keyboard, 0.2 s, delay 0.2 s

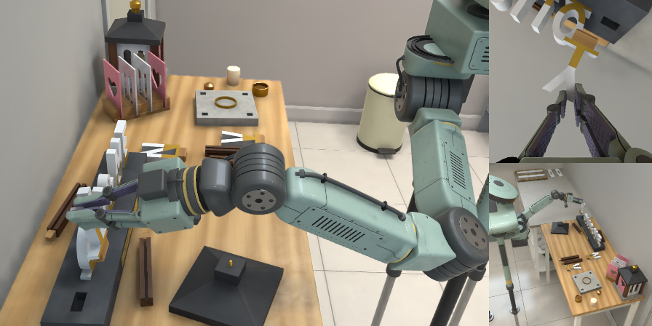R -185 470 565, -93 35 9, 8 45 -89, 12. Base. Camera 1489, 4 55 83, 100 -7 0

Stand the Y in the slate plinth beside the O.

> a5 f29 s3 k1 j3 x12
